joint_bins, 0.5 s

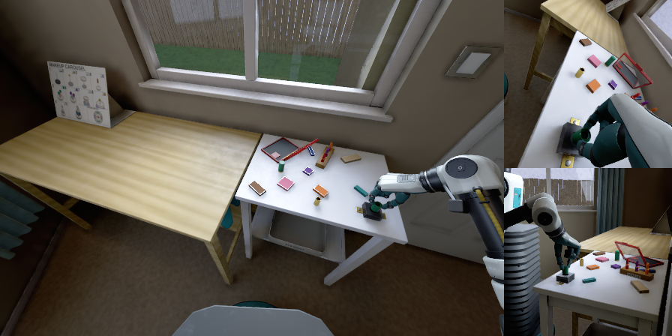R joints 27 54 99 85 -90 -46, 478 -396 59, -2 0 -100, 50 86 -1, 8, tips 15 31 124, 15 63 125, 6 45 63, -10 42 56, -22 42 51. Torso joints 229. Base. Camera 146 -1 564, 69 4 -73, 4 -100 -1

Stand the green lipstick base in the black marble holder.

132 119 121 119 119 125 0 128 128 128 128 128 128 128 128 128 128 128 128 128 128 128 128 128 128 128
